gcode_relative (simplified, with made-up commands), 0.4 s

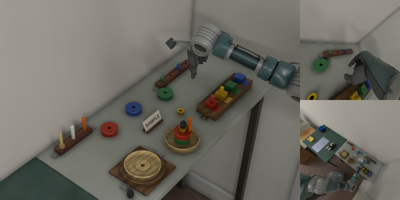R 410 -593 98, -2 -1 -100, 26 -97 0, 15, tips 15 26 125, 15 68 126, 6 43 73, -10 41 66, -22 39 59. Base. Camera 310 770 1077, 14 -76 -63, -98 -19 2

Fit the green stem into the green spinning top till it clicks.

G91 G1 X77.7 Y-23.0 Z-25.4 A0.1 B-0.2 C0.0 S14.5
